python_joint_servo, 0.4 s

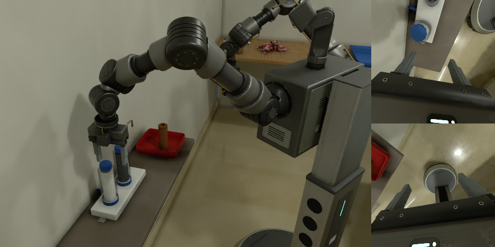R joints 137 -9 -129 102 -36 37 -158, 457 16 234, 0 0 -100, 0 -100 0, 110. L joints 0 135 -42 98 -42 39 48, 278 700 249, 1 0 -100, -77 -63 0, 75. Torso joints 695. Base. Camera -529 1039 854, 68 -54 -49, -62 -79 0
right.servo_j([2.384, -0.149, -2.244, 1.779, -0.626, 0.642, -2.752])
right.gripper.move(0.110)
left.servo_j([-0.007, 2.352, -0.730, 1.714, -0.731, 0.681, 0.833])
left.gripper.move(0.075)
torso.move(0.695)
base.move(0.000, 0.000, 0.000)

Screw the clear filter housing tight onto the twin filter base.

right.servo_j([2.384, -0.149, -2.245, 1.777, -0.626, 0.642, -2.753])
left.servo_j([0.146, 2.417, -0.885, 1.789, -0.747, 0.690, 0.746])
